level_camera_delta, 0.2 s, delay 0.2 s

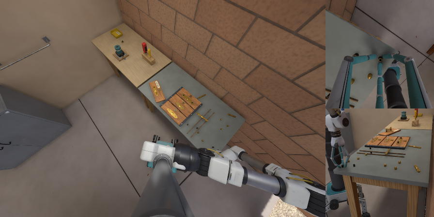R 445 1111 -37, 0 100 0, -74 0 -67, 24, tips 0 -18 199, 16 9 200, -16 10 199. Base. Camera 1124, -1 93 36, 100 1 0

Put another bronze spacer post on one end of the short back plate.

R500500500500500500485t500509500i494496500m505497500 B500500500
